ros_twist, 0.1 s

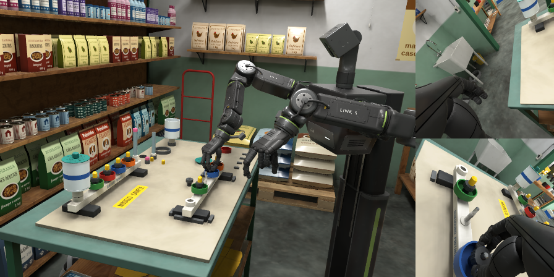R 542 -52 103, -1 -1 -100, 92 39 -2, 19, tips 11 21 104, 21 52 105, 4 54 105, -8 34 49, -18 34 43. L 529 408 265, 0 0 -100, -98 -21 0, 69, tips 13 2 105, 20 -80 105, 5 -80 105, -8 -33 55, -18 -33 50. Base. Camera 874 1226 598, -23 -93 -28, -97 22 5

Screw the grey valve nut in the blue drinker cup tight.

right_twist: {linear: {x: 0.002, y: 0.008, z: -0.008}, angular: {x: 0.01, y: -0.02, z: -1.93}}
right_gripper: {position: 0.005}
right_thumb: {thumb_x: 0.000, thumb_y: 0.000, thumb_z: 0.000}
right_index: {index_x: 0.000, index_y: 0.000, index_z: 0.000}
right_middle: {middle_x: 0.000, middle_y: 0.000, middle_z: 0.000}
right_ring: {ring_x: 0.000, ring_y: 0.000, ring_z: 0.000}
right_little: {little_x: 0.000, little_y: 0.000, little_z: 0.000}
left_twist: {linear: {x: 0.000, y: 0.000, z: 0.000}, angular: {x: 0.00, y: 0.00, z: 0.00}}
left_gripper: {position: 0.069}
left_thumb: {thumb_x: 0.000, thumb_y: 0.000, thumb_z: 0.000}
left_index: {index_x: 0.000, index_y: 0.000, index_z: 0.000}
left_middle: {middle_x: 0.000, middle_y: 0.000, middle_z: 0.000}
left_ring: {ring_x: 0.000, ring_y: 0.000, ring_z: 0.000}
left_little: {little_x: 0.000, little_y: 0.000, little_z: 0.000}
cmd_vel: {linear: {x: 0.000, y: 0.000}, angular: {z: 0.00}}
